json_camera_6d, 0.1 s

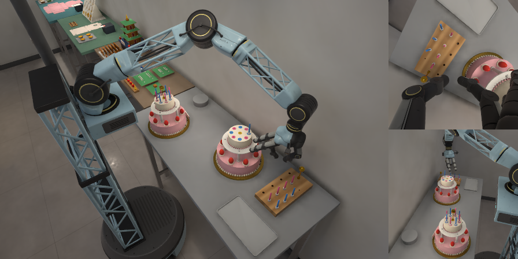R 379 117 1084, -2 69 72, -91 -31 28, 18, tips 0 -22 175, 30 124 157, 0 20 178, -30 125 157. Camera 1075, -8 -72 -69
{"arm": {"position": [0.379, 0.117, 1.084], "rotation": [-0.417, 0.650, -0.635, -0.909, -0.311, 0.279], "gripper": 0.018, "thumb": [0.000, -0.022, 0.175], "index": [0.030, 0.124, 0.157], "middle": [0.000, 0.020, 0.178], "ring": [-0.030, 0.125, 0.157]}}

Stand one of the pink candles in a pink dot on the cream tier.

{"arm": {"position": [0.426, 0.149, 1.095], "rotation": [-0.418, 0.653, -0.631, -0.909, -0.303, 0.288], "gripper": 0.018, "thumb": [0.000, -0.022, 0.175], "index": [0.030, 0.124, 0.157], "middle": [0.000, 0.020, 0.178], "ring": [-0.030, 0.124, 0.158]}}
